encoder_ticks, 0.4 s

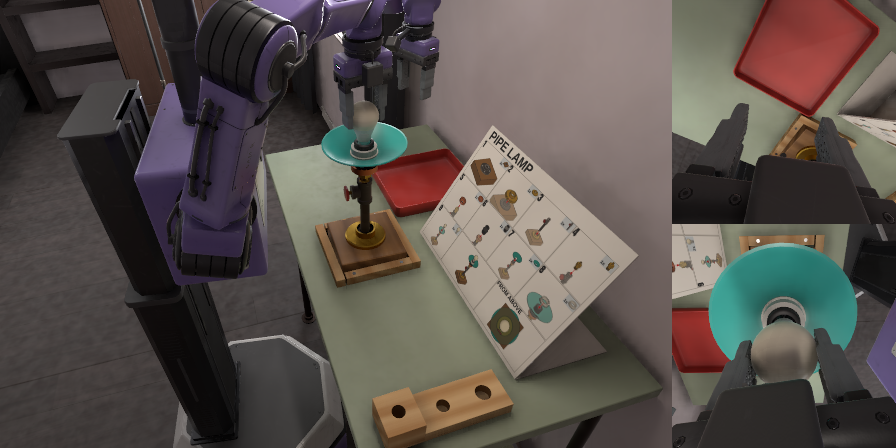R joints 164 6 58 98 11 -94 160, 339 36 1107, 0 0 -100, -95 -32 0, 56. L joints 130 53 66 96 73 120 -152, 500 270 1041, 0 0 -100, 48 -88 0, 65. Torso joints 665. Base. Camera 210 -781 1545, 6 76 -65, 99 -12 -5
3910,2112,2710,3162,2175,979,3868,56,3526,2649,2804,3139,2884,3410,316,65,665,0,0,2048

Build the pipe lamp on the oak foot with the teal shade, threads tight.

3824,2157,2794,3162,2093,937,3624,72,3526,2649,2804,3139,2884,3410,316,65,665,0,0,2048
